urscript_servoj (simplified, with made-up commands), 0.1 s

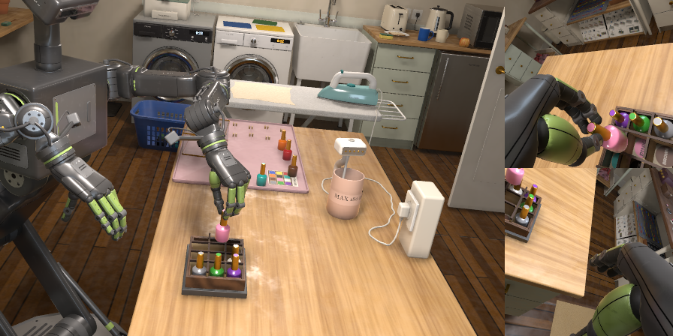R joints 137 86 -116 131 84 -74 39, 387 -314 1057, 0 0 -100, 99 15 0, 96, tips 15 -12 123, 21 106 124, 4 106 125, -13 107 122, -28 104 102. L joints 97 12 -90 86 63 -68 57, 560 -68 1019, 6 -2 -100, -92 38 -7, 7, tips 15 -36 124, 24 -59 126, 6 -56 124, -10 -43 57, -22 -42 51. Torso joints 397. Base. Camera 969 -1081 1626, -30 86 -41, 92 38 11
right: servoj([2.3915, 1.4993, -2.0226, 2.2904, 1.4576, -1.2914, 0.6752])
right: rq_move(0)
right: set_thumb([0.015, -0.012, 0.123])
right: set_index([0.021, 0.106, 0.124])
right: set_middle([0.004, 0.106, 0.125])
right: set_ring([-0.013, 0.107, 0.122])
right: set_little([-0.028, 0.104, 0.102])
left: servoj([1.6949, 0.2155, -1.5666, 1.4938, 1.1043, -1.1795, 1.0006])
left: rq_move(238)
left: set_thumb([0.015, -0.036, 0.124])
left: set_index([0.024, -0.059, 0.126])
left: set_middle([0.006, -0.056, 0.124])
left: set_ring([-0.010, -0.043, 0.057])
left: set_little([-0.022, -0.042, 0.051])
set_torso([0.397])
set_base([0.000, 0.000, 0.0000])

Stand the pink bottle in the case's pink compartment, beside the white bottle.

right: servoj([2.3915, 1.4980, -2.0225, 2.2920, 1.4570, -1.2910, 0.6780])
left: servoj([1.7039, 0.1846, -1.5872, 1.4704, 1.1052, -1.1645, 1.0198])
left: rq_move(255)
left: set_thumb([0.017, -0.043, 0.122])
left: set_index([0.023, -0.053, 0.124])
left: set_middle([0.006, -0.055, 0.124])
left: set_little([-0.022, -0.042, 0.052])
set_base([0.000, 0.000, 0.0002])
